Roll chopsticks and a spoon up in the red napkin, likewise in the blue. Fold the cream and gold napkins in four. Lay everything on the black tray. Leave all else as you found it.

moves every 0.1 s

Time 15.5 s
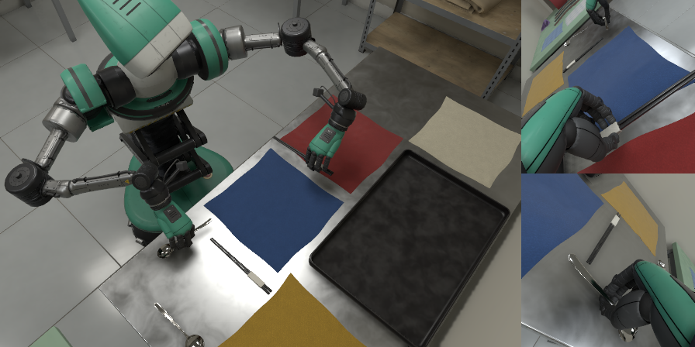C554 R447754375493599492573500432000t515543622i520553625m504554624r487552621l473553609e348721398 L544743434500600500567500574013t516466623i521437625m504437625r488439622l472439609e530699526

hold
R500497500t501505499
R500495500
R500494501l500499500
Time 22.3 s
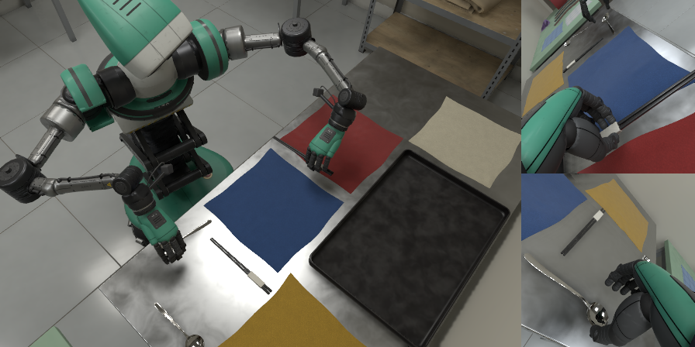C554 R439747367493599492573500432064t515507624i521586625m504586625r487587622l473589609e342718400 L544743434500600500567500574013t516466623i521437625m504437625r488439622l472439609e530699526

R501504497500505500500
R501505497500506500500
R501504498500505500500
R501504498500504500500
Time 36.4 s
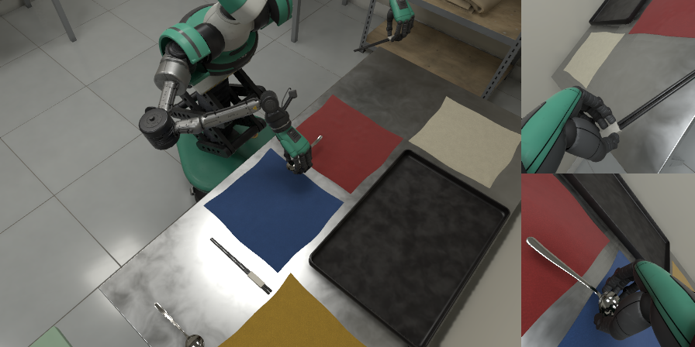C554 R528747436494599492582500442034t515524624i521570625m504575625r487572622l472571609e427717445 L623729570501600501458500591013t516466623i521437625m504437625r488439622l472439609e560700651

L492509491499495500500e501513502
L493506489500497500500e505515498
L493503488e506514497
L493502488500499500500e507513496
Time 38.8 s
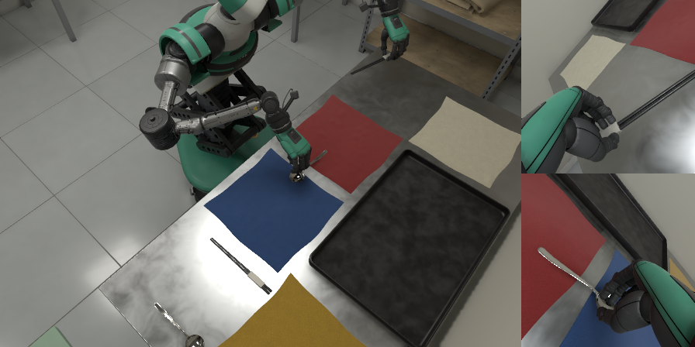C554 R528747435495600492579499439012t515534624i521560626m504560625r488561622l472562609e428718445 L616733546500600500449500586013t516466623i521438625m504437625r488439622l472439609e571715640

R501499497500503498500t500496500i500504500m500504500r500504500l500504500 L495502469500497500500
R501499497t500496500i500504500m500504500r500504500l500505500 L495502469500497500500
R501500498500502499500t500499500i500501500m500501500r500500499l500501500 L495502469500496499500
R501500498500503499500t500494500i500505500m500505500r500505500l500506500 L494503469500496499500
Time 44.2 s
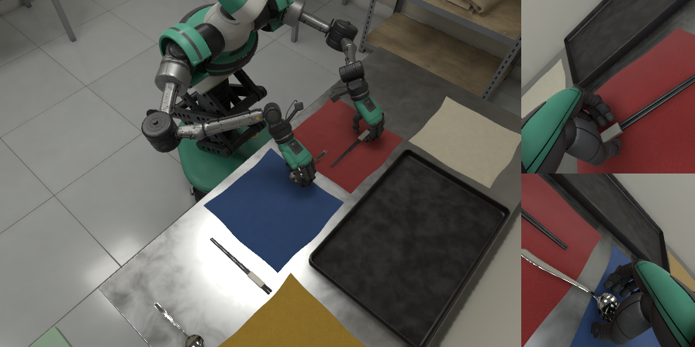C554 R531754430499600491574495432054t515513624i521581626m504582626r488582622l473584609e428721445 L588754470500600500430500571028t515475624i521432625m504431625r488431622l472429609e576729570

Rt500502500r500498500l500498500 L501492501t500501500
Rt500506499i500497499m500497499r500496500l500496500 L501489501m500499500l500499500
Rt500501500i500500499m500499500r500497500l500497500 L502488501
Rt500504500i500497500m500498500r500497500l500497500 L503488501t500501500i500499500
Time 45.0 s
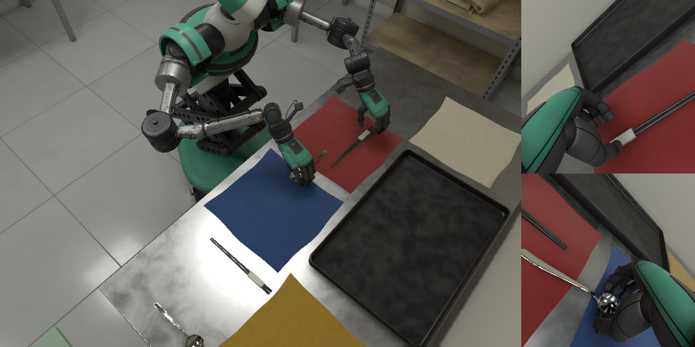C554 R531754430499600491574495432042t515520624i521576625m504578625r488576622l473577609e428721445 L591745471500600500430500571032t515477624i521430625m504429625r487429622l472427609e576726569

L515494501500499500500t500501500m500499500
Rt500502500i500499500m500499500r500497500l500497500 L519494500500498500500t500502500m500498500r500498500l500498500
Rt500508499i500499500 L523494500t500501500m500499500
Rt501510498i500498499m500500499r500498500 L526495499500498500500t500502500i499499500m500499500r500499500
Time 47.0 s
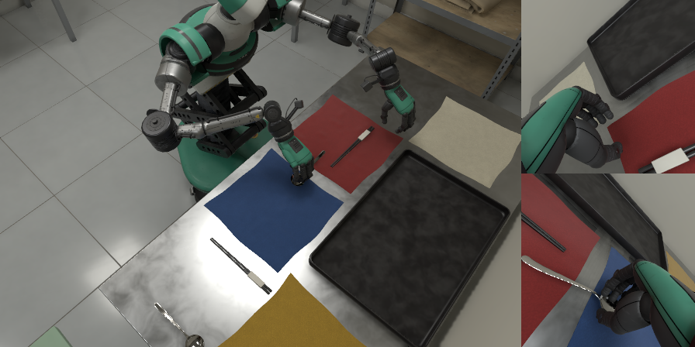C554 R531751430499600491574495432017t515532624i521565625m504564625r488559622l472560609e428720445 L609742471500600500427500568037t515479624i521427625m504427625r487427622l472425609e576721566

Rt500505500i500496500m500495500r500495500l500494500
Rt500505500i500495500m500495500r500495500l500494500
Rt500505500i500495500m500495500r500495500
Rt500500499i500495500m500495500r500495500
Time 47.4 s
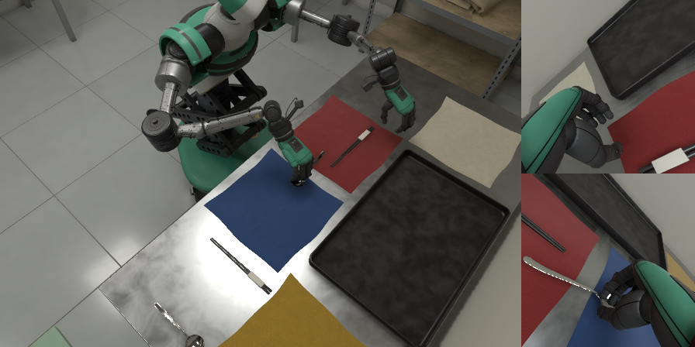C554 R531751430500600491574494432007t515537625i521560626m504557625r488553622l472554609e428720445 L609742471500600500427500568037t515479624i521427625m504427625r487427622l472425609e576721566

R500499500t500493499i500503500m500505500r500509500l500509500
R500498500501500501500t500492499i500505499r500509499l500510500
R500497500t500496500i500504500m500505500r500509500
R501496500501500501500t500496500i500504500m500505500r500507500l500508500
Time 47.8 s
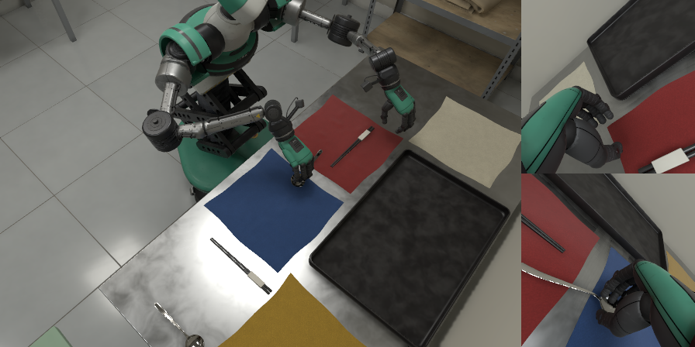C554 R531751430498600492573496432018t515530624i521563625m504563625r488562621l472563609e429720445 L609742471500600500427500568037t515479624i521427625m504427625r487427622l472425609e576721566

R501497500t500496500i500505500m500505500r500507500l501508500
R501498500500500501500t500495500i500505500m500506500r500506500l501507500
R500499499r500504500
R500499499501500501500t500495500i500504500m500504500r500504500l500504500
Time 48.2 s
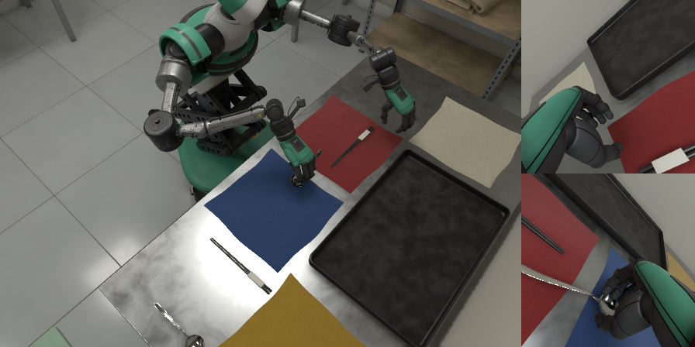C554 R531750430497600493574497432029t515525624i521569625m504569625r488569621l473571610e430720444 L609742471500600500427500568037t515479624i521427625m504427625r487427622l472425609e576721566

Rt500495500i500505500m500504500r500505500l500504500
R501499500t500495500i500505500m500505500r500505500l500505500
Rt500496500i500504500m500504500r500504500l500504500
R501500499t500496500i500504500m500504500r500504500l500504500
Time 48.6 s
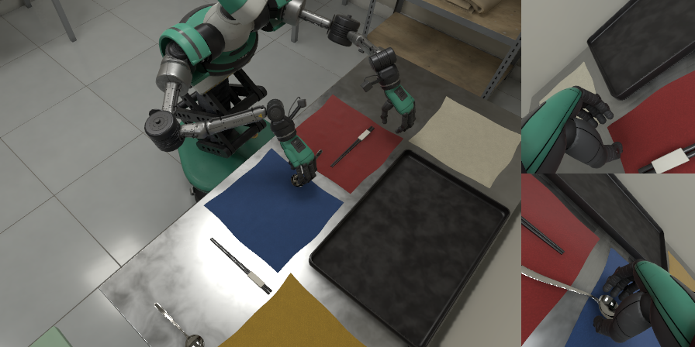C554 R531750430497600494574498432040t515520624i521575625m504575625r488575621l473577610e431720444 L609742471500600500427500568037t515479624i521427625m504427625r487427622l472425609e576721566

Rt500495500i500504500m500504500r500504500l500504500
R501500499t500495500i500504500m500504500r500504500l500504500
R501499499501500501500t500496500i500504500m500504500r500504500l500504500
Rt500496500i500504500m500504500r500504500l500504500
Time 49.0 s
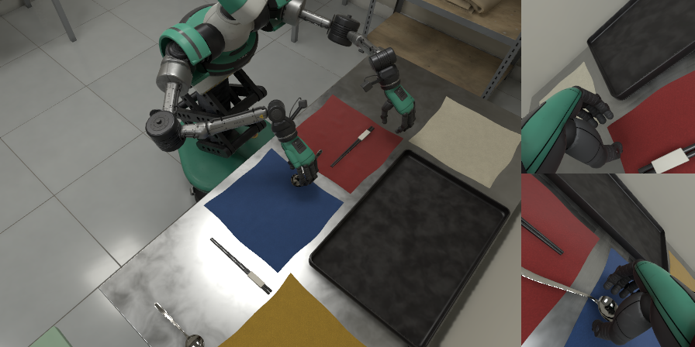C554 R532750429496600495574499432051t515514624i521580625m504580625r487580621l473582610e432720444 L609742471500600500427500568037t515479624i521427625m504427625r487427622l472425609e576721566

R501499499500500500500t500496500i500504500m500504500r500504500l500504500
Rt500495500i500504500m500504500r500504500l500504500
R501500499
hold
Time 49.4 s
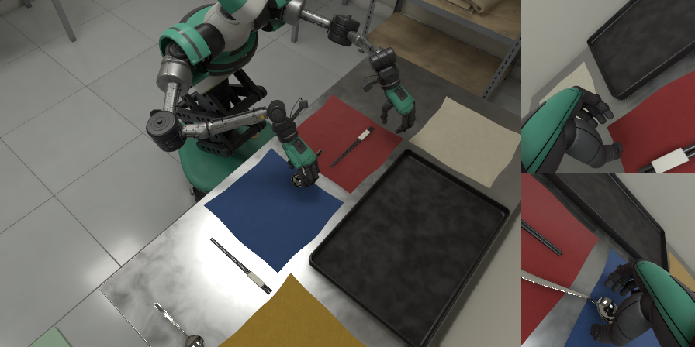C554 R532750429496600494574499432060t514509624i521584625m504584625r487584621l472587610e432720444 L609742471500600500427500568037t515479624i521427625m504427625r487427622l472425609e576721566

hold
hold
R500497499500498500500
R500496498500496500500
R501496497500496500500
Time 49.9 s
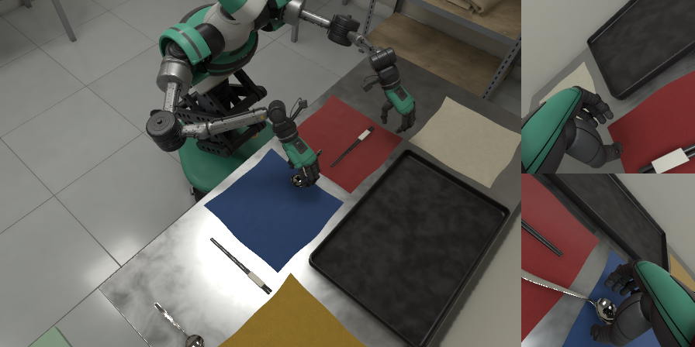C554 R533749428496600494576499435060t514509624i521584625m504584625r487585621l472587610e432719444 L609742471500600500427500568037t515479624i521427625m504427625r487427622l472425609e576721566

R501497496500496500500
R502499496500495500500
R502500495500495500500
R502501496500496500500
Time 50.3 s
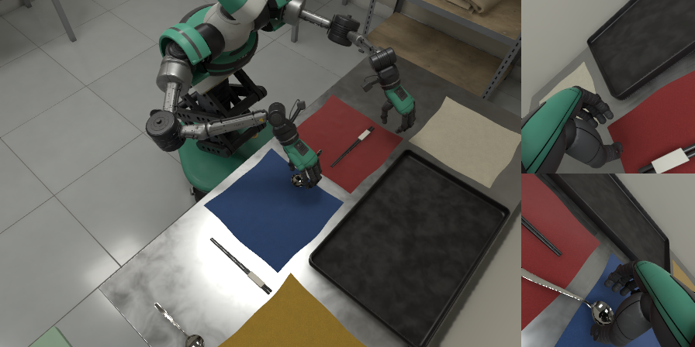C554 R533749426496600494580499440060t514509624i521584625m504584625r487585621l472587610e432719444 L609742471500600500427500568037t515479624i521427625m504427625r487427622l472425609e576721566

R501502497
R500503499
R500503500
R500503500
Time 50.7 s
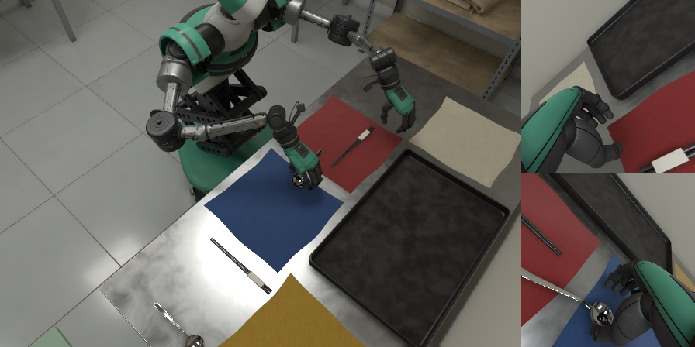C554 R534750425496600494581499441060t514509624i521584625m504584625r487585621l472587610e432720444 L609742471500600500427500568037t515479624i521427625m504427625r487427622l472425609e576721566

R500504500500499500500
hold
R499502501
hold
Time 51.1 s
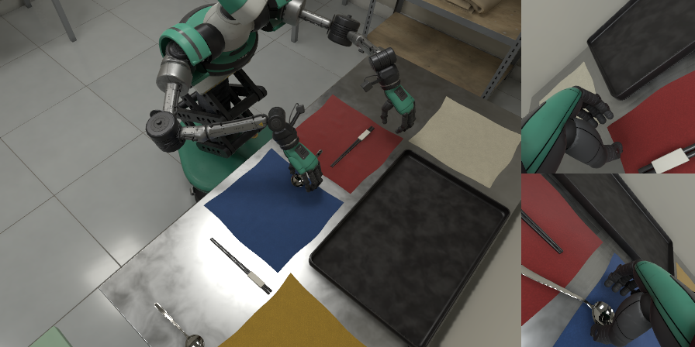C554 R534751425496600494581499442060t514509624i521584625m504584625r487585621l472587610e431720444 L609742471500600500427500568037t515479624i521427625m504427625r487427622l472425609e576721566

Rm500501500r500501500
R499499501
R498499502i500501500
R496499503
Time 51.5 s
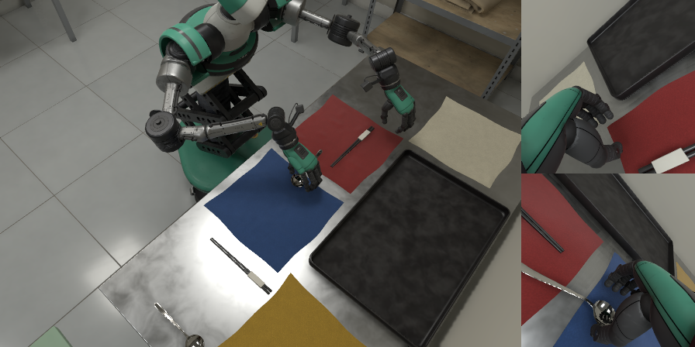C554 R533751426496600494581499442061t515509624i521584625m504585625r487585621l472587610e431720444 L609742471500600500427500568037t515479624i521427625m504427625r487427622l472425609e576721566

R495499504l500501500
R495499503
R495499503i500499500
R496500502l500501499
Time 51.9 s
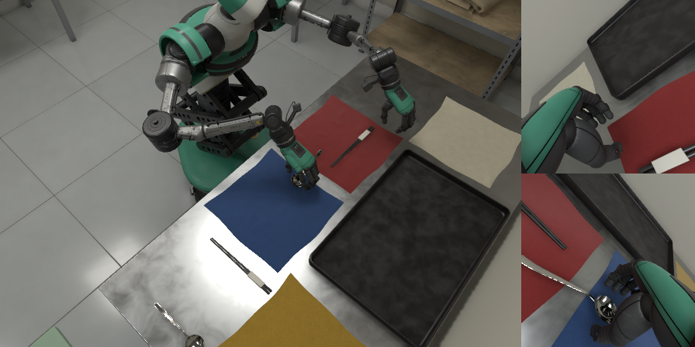C554 R531751427496600494581499442061t515509624i521585625m504585625r487585621l472588610e429720445 L609742471500600500427500568037t515479624i521427625m504427625r487427622l472425609e576721566

R498501501t500502500r500499500l500500499
R499503501i500499500m500499500l500497500
R499504501l500500499
Rr500499500
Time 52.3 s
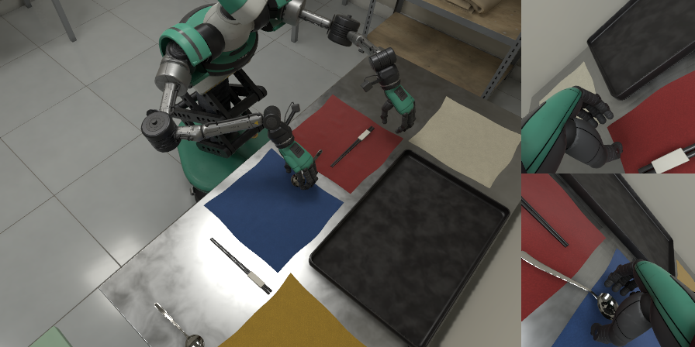C554 R531753427496600494581499442059t515510624i521584625m504584625r487585621l473583611e428721445 L609742471500600500427500568037t515479624i521427625m504427625r487427622l472425609e576721566

Rm500499500l499503498
Rl499503498
Rl499503498
R500500499501500500500i500499500m500499500r500499500
R501499498507501503500
R502497497513501506500t500501500r500499500l499506498
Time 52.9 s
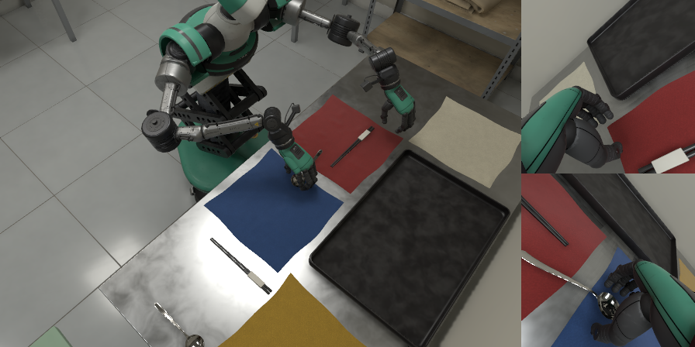C554 R530753427495600498581503441058t515510624i521583625m504583625r487583621l474582611e429721445 L609742471500600500427500568037t515479624i521427625m504427625r487427622l472425609e576721566

R502497497514501506500i500499500m500499500l499503499
R502498498513501506500r500499500l499505498
R501498499509500504500t501506500i500498500m500499500l499501498
R501498500506500502500t500503501i500498500m500498500r500498500l499505498
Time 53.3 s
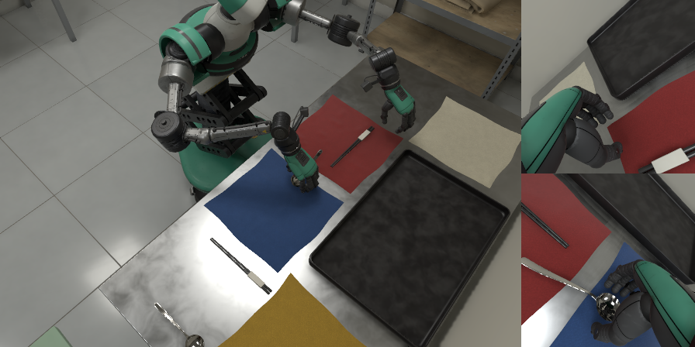C554 R531752427486598517580521443055t515512624i521582625m504582625r488583622l473584611e436720444 L609742471500600500427500568037t515479624i521427625m504427625r487427622l472425609e576721566

R500499500t500503500i500498500r500497500l499499499
R500500499t500506500i500496500m500497500r500496500l500496500
R499501499t500501500i500499500m500499500l500496500
R499502500t500504500i500497500m500498500l500497500
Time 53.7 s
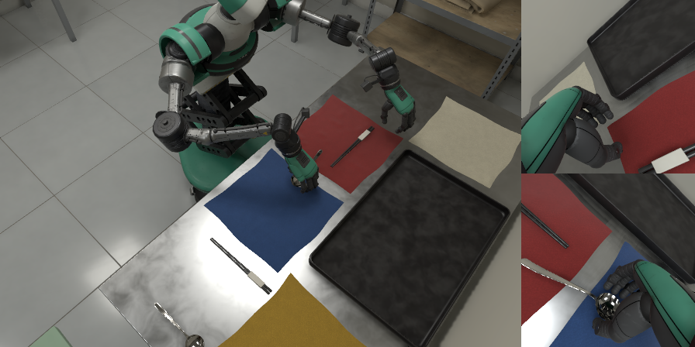C554 R531752427486597519579523443046t515518624i521578625m504580625r488579622l473581610e437720444 L609742471500600500427500568037t515479624i521427625m504427625r487427622l472425609e576721566

Rt500498500i500499500m500498500
R500500500500500501500
Rt500499500i500499500m500498500r500498500l500498500
R500499501500500500500t500504500i500498500
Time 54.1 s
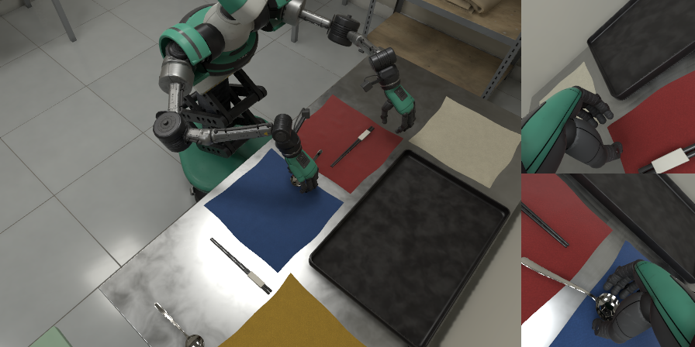C554 R531752427485597519579524443046t515516624i521577625m504578625r488578622l472580609e437720444 L609742471500600500427500568037t515479624i521427625m504427625r487427622l472425609e576721566

Rt500501500i500499500l500499500
Rt500504500i500498500m500498500r500498500l500498500
Rt500501500m500498500l500499500
Rt500502500m500499500r500497500l500497500
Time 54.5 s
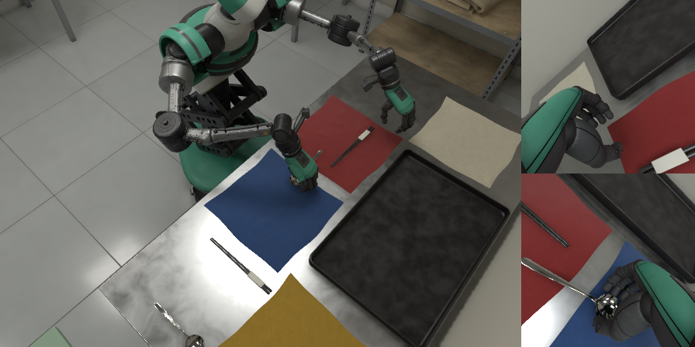C554 R531752427485597519579523443040t515520624i521575625m504575625r488575622l472578609e437720444 L609742471500600500427500568037t515479624i521427625m504427625r487427622l472425609e576721566

Rt500506499i500496499m500498499r500498500
Rt500501500i500499500m500499500
Rt500504500i500497500m500498500
Rt500498500i500500501
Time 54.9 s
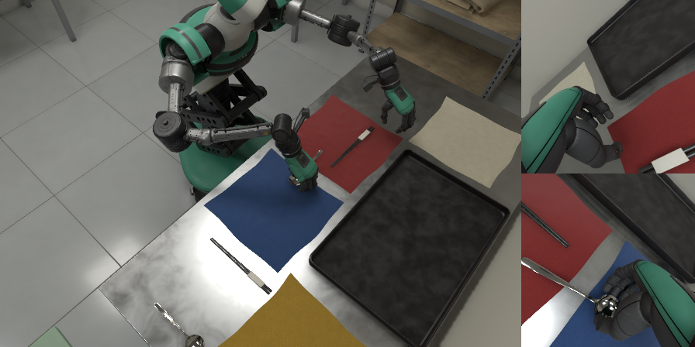C554 R531752427485597519579523443036t515523624i521573625m504574625r488574622l472576609e437720444 L609742471500600500427500568037t515479624i521427625m504427625r487427622l472425609e576721566

Rt500498500
Ri500501500
hold
hold
R499499501499500499500t500497500i500503500m500503500r500503500l500503500
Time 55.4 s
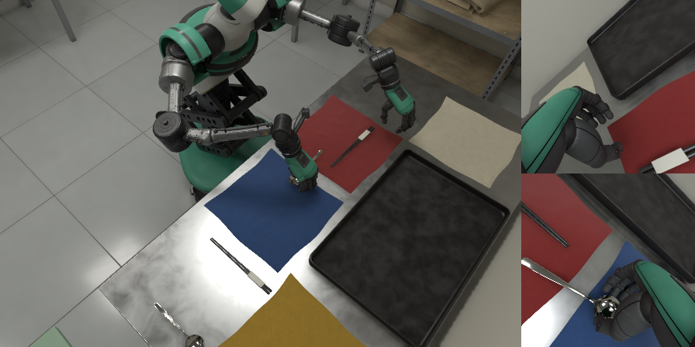C554 R531752427485597519579523443037t515521624i521573625m504573625r488574622l472576609e437720444 L609742471500600500427500568037t515479624i521427625m504427625r487427622l472425609e576721566

R498499502497500498500e493497500
R498498502496500497500t500495500i500505500m500505500r500505500l500505500
R498498502497500496500t500497500i500502500m500502500r500502500l500502500
R498500502497500496500t500494500i500505500m500505500r500505500l500505500
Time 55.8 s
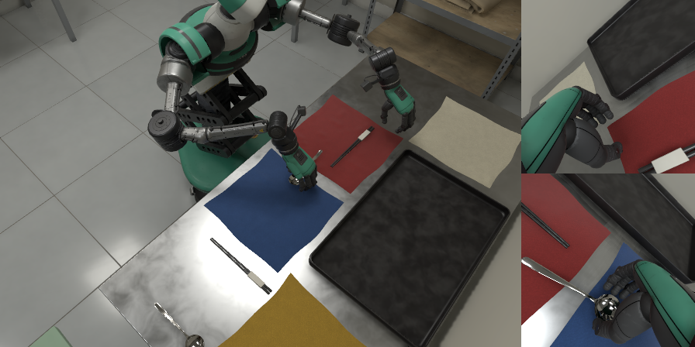C554 R530752427490598514580516442046t515516624i521577626m504578625r488578622l472580610e433720444 L609742471500600500427500568037t515479624i521427625m504427625r487427622l472425609e576721566

R498500501496500496500t500497500i500502500m500502500r500502500l500502500
R498500501495500495500t500496500i500504500m500504500r500504500l500503500
R498500502495500494500t500498500i500502500m500502500r500502500
R498500503495500493500t500497500i500503500m500503500r500503500l500502500
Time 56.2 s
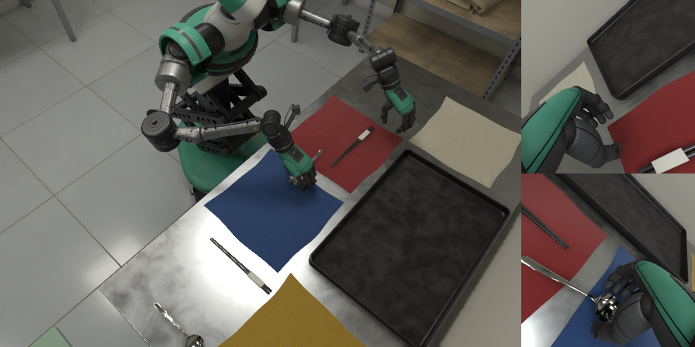C554 R530752428498600507581506442054t515512624i521582626m504582625r488582622l472584610e428720445 L609742471500600500427500568037t515479624i521427625m504427625r487427622l472425609e576721566

R498500503496500493500
R498500501497500495500m500501500r500501500
hold
hold
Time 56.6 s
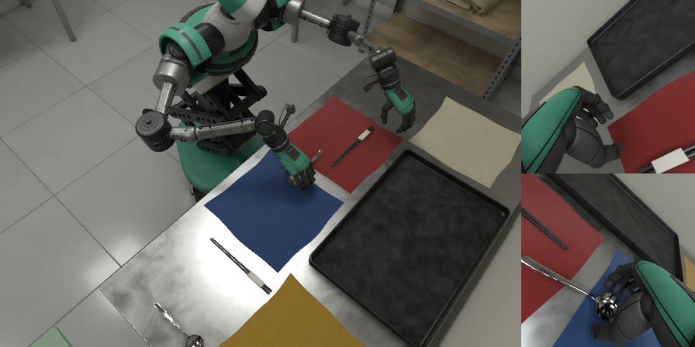C554 R530752428504600503581499441057t515511624i521583626m504583625r487583622l472585610e424721445 L609742471500600500427500568037t515479624i521427625m504427625r487427622l472425609e576721566

hold
R500499500500499499500t500503500i500499500m500499500r500498500l501498500
R500500500500500497500t501508500i500497500m500498500r500496500l501496500
R499500500500500497500t500504500i500496500m500496500
Rt500504500m500498500
